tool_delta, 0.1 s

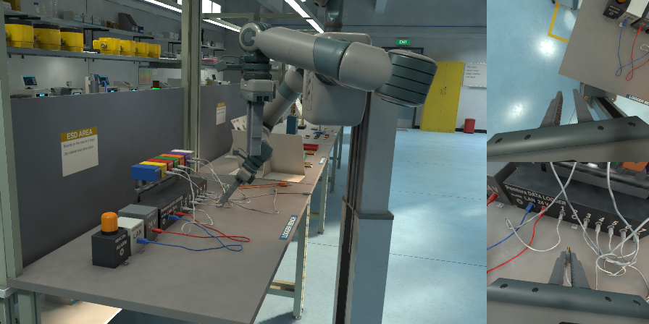R -63 526 1732, -58 81 6, 11 0 99, 13. L 31 185 1036, 0 100 0, -22 0 97, 27. Base. Camera 1405, 1 21 98, 100 -4 0

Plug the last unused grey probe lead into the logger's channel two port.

R537492543491513512487 L500500500500500500500 B500500500
